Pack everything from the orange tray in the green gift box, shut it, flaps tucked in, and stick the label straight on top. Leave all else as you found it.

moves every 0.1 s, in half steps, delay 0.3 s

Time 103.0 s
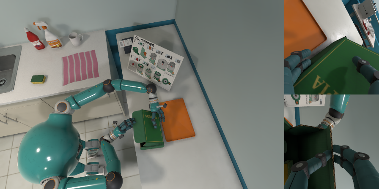C563 R476753332581464546463407494000t500493644i512507646m488507646e453733246 L516766332520561423452438438086t500552646i512450647m488448646e432744392

hold
Rt500518491i500482491m500484492 Lm500503501
R504506501500502500500
R510514504500506502500 L498500500m500504501
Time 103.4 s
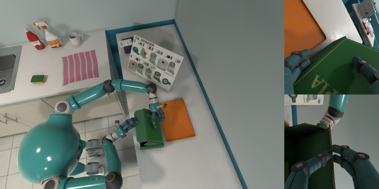C563 R478752332581463546461408493000t500493644i512507646m488507646e453734246 L516766332519561423453437438087t500552646i512450647m488447646e432743392

R513520506499508504500 L496500499
R513522506499506506500
R513520504499502506500 L496502499m500505500
R516520503499500508500 L494502499
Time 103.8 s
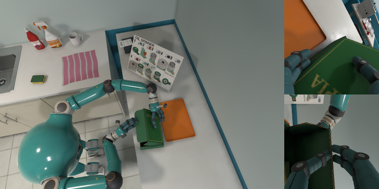C563 R479754333582463543462408494000t500492644i512506646m488507646e453736248 L516765332519561423453437438087t500552646i512450647m488447647e432743392

R514518502t500520489i500485492m500482491 Lm500506500
hold
Lm500507500
Lt500501500m500508500
